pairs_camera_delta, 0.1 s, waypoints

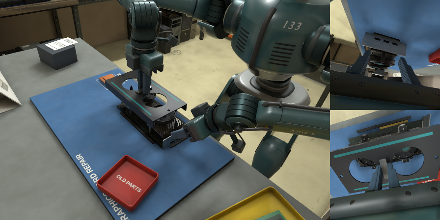R -61 -66 722, -5 78 63, 65 51 -57, 13. L 56 50 676, -49 22 85, -73 42 -53, 65. Base. Camera 544, 5 -78 -63

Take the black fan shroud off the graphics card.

R: position x=-28 y=-2 z=-10 rotation rx=-0.3 ry=-0.2 rz=-0.2 grip=-13 | L: position x=-2 y=-10 z=-4 rotation rx=-0.3 ry=-1.2 rz=-7.2 grip=+28 | base forward=+0 left=+0 turn_left=+0.0
